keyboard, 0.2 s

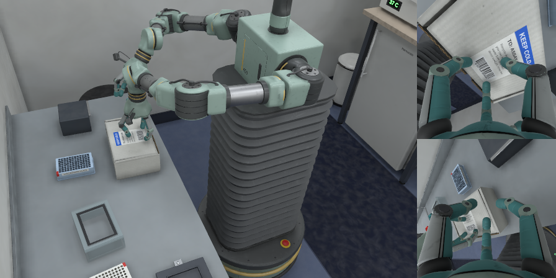R -291 863 1222, -46 76 -45, 55 65 53, 40, tips 0 -28 146, 24 14 147, -24 14 147. L -214 921 1077, -4 100 -1, -94 -4 -33, 59, tips 0 37 147, 33 -19 147, -33 -19 147. Base. Camera 1842, 3 66 75, 100 -4 0

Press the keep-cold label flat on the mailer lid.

L> d4 r22 s12 z7 thumb 0 2 0
